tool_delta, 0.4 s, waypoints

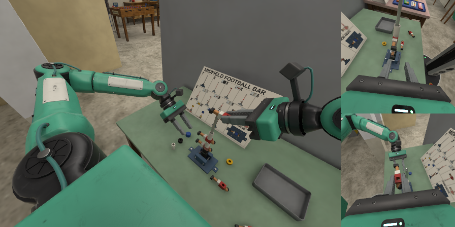R 163 262 259, -55 58 59, 73 -1 69, 18. L 68 447 368, 58 59 -56, -69 -1 -72, 38. Base. Camera 606, 0 69 72, 100 0 0

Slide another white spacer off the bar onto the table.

R413463512500500500496 L568482529500500500500 B500500500
